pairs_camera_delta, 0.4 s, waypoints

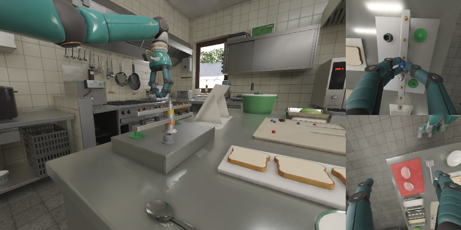R 519 -176 -253, 0 99 17, -71 -12 70, 126, tips 0 -75 146, 12 74 147, -12 74 147. L -47 -82 531, 2 100 8, -82 -3 58, 5, tips 0 12 145, 12 -11 147, -12 -9 147. Base. Head 45 10. Camera 227, 0 -98 -17

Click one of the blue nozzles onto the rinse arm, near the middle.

R: position x=+0 y=+0 z=+0 | L: position x=+3 y=+24 z=+6 rotation rx=-5.0 ry=-0.6 rz=+3.1 grip=-5 thumb thumb_x=+0 thumb_y=-7 thumb_z=-3 index index_x=+0 index_y=+7 index_z=-3 middle middle_x=+0 middle_y=+3 middle_z=-1 | base forward=+0 left=+0 turn_left=+0.0
